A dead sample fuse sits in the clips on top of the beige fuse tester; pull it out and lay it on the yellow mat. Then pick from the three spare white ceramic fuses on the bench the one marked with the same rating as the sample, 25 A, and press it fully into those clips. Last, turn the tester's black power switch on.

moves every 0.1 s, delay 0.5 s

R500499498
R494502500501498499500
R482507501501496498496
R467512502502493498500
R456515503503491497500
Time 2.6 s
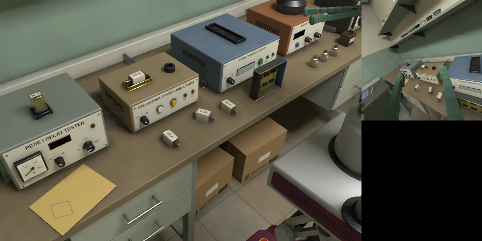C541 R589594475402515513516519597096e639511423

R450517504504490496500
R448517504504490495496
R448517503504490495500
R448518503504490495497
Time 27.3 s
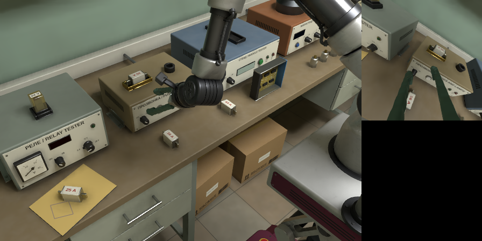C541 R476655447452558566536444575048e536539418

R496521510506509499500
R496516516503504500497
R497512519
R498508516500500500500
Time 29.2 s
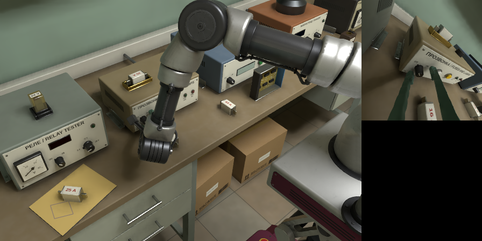C541 R469678455483542589555429544045e517572409

R501500498500500500473
hold
R502499499499500501500
R502499498495500506500
R502500498491500511500
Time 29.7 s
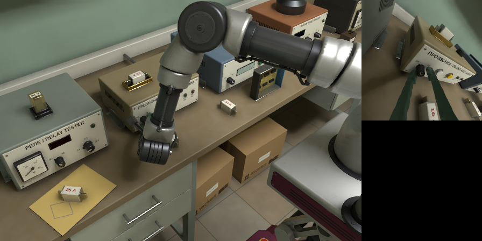C541 R469679454483542589555429544023e517573409

R501500498489500514500
R501500498488500515500
R501501498487500515500
R501501498487500515500
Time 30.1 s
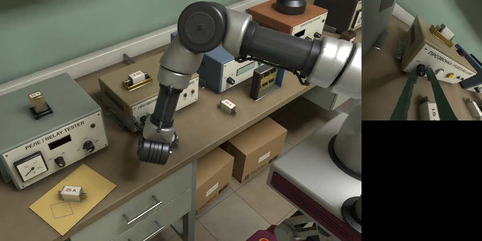C541 R469679454482543588556431545022e517573409

R501501498487500515500
R501501497487500515500
R501501497487500515500
R501501497487500515500
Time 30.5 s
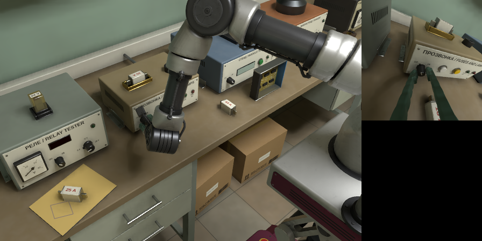C541 R468679454472552581569452555022e521568416

R501501497487500515500
R501501497487500515500
R501502496487500515500e530519536
R501502496487500515500e538529542
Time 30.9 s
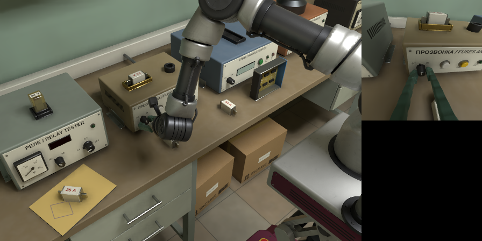C541 R468679454457558569577484562022e531564429

R501502495486499515500e546538545
R500502495486499515500e549546542
R500502494487499515500e550552536
R500503493487499515500e552557530
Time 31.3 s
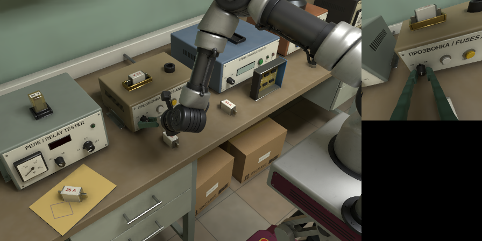C541 R467679454444559558578513562022e542566442

R500503493487499515500e554562523
R499503492487499515500e553565515
R499502492487499514500e546560506
R499502492489499512500e534548500
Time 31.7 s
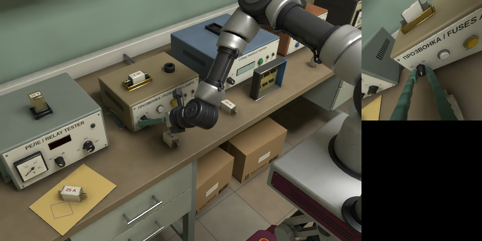C541 R467679454430554547571542557022e562582459

R499502492493499507500e516527498
Re500509498
hold
hold
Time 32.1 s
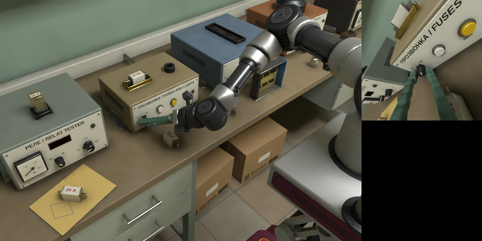C541 R467678454419544538558567547022e586607467

R500503493499499501522
hold
R500500497
hold
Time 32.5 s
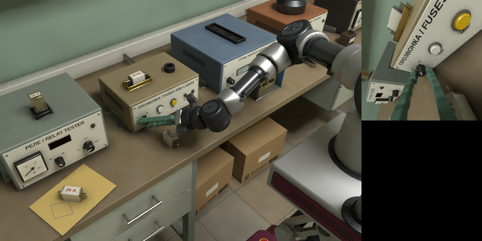C541 R467678454416541537554572543022e591613467

R506495497
R515488492
R523477489500500500507e517493504
R527465488e524490505
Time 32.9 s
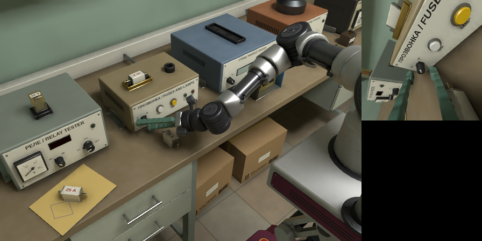C541 R467679452416541536553573543045e591614467

R524463489500500500504e519484505
R518470491e511483504
R510482494
R504492497
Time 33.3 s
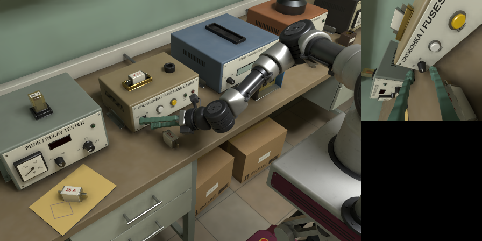C541 R472674450416541535553573543051e596612468

hold
hold
hold
hold
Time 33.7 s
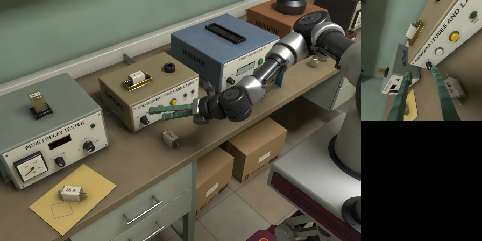C541 R480662447416541535553573543055e603606470

hold
hold
hold
hold
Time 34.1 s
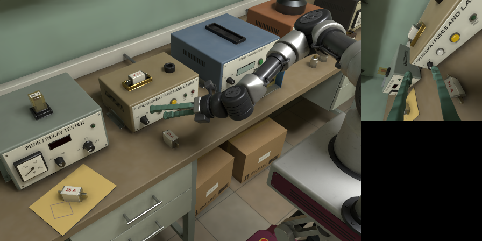C541 R480661447416541535553573543055e603606470

hold
hold
hold
hold
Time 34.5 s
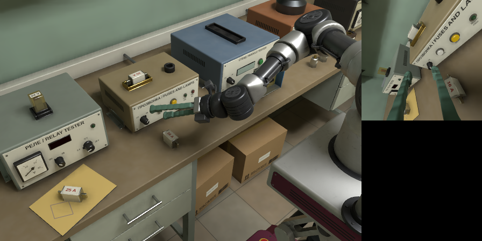C541 R480661447416541535553573543055e603606470

done
